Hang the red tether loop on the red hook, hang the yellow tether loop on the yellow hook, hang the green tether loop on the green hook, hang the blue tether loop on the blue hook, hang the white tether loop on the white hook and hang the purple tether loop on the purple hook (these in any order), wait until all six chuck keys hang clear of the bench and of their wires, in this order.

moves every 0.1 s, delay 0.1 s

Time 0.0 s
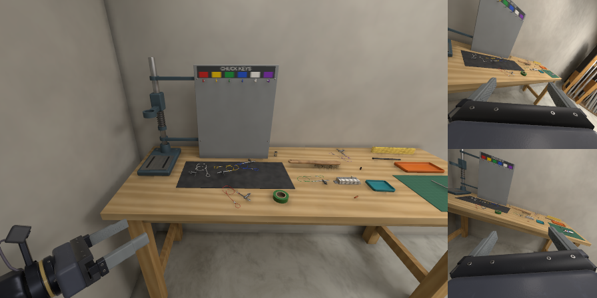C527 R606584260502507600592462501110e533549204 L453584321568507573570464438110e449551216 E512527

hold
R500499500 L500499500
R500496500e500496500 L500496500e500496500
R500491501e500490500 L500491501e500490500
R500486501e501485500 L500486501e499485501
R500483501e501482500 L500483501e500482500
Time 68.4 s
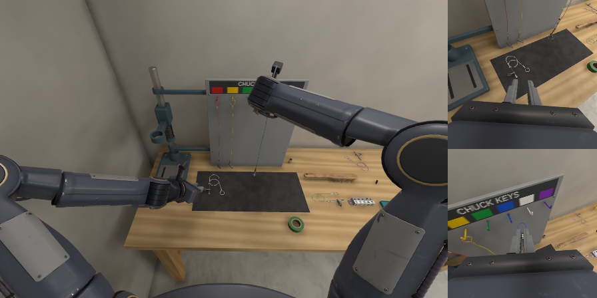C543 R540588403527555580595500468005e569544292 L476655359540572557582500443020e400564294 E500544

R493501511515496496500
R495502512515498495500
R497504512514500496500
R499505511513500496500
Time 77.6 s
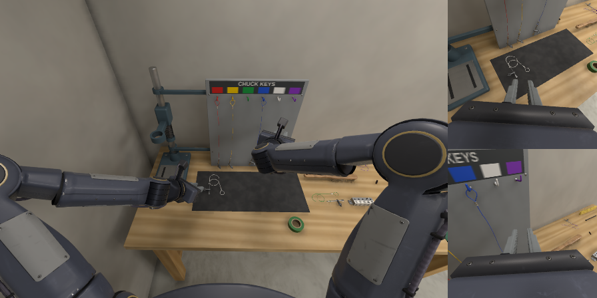C543 R557615391545532583588500453020e569546295 L476655359540572557582500443020e400564294 E500544

R546536489489515507500
R546536489490515507500
R547536489491516508500
R547536489491516508500
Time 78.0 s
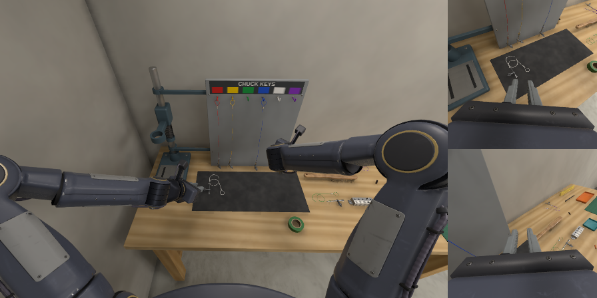C543 R576630388557549567576500435020e573549298 L476655359540572557582500443020e400564294 E500544

R546536490492516508500
R545535490494515508500
R546536490495516507500
R547536491495516507500
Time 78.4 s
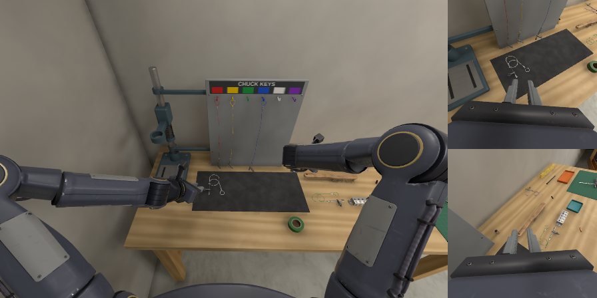C544 R595645384563561547560500420020e578554302 L476655359540572557582500443020e400564294 E500544

R546535492496516507500
R546535492497516507500
R546535492497516506500
R544535493498515506500
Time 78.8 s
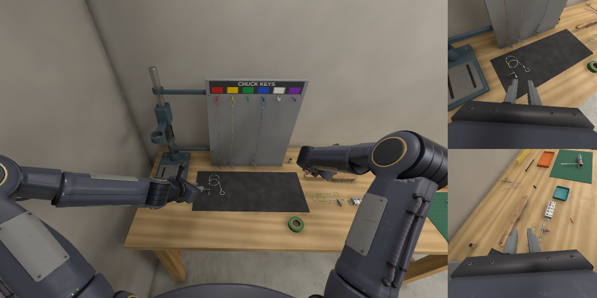C544 R614660381566570528539500408020e584563308 L476655359539572557582500443020e400564294 E500544

R540538495499514505500
R536543495499512504500
R524546496499508502500
R513545497500505501500
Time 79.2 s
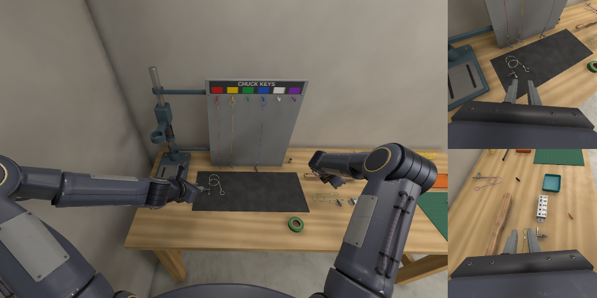C544 R630677379565575514521500402020e590576314 L476655359539572557582500443020e400564294 E500544

R504537499
R501526499
R499513499
hold
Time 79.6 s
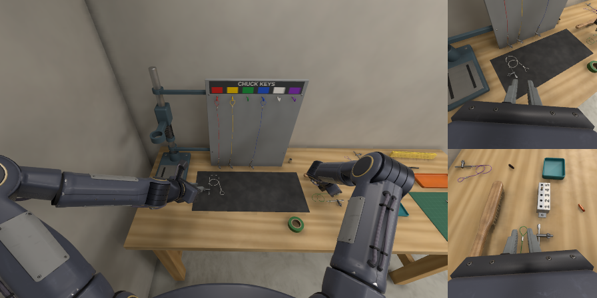C544 R632692379565575512518500402020e592588320 L476655359539572557582500443020e400564294 E500544

hold
hold
hold
hold
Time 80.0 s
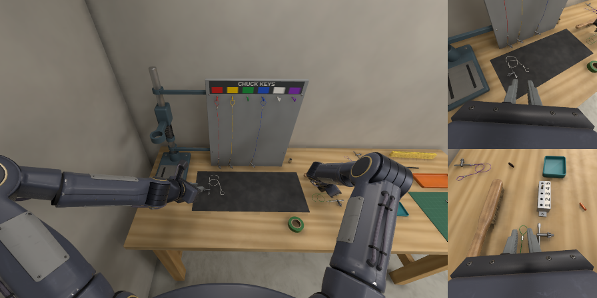C544 R632692379565575512518500402020e592588320 L476655359539572557582500443020e400564294 E500544

hold
hold
hold
hold
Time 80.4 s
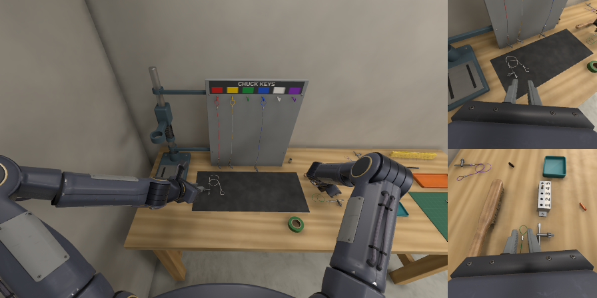C544 R632692379565575512518500402020e592588320 L476655359539572557582500443020e400564294 E500544

hold
R499501500
R498503500
R497504500
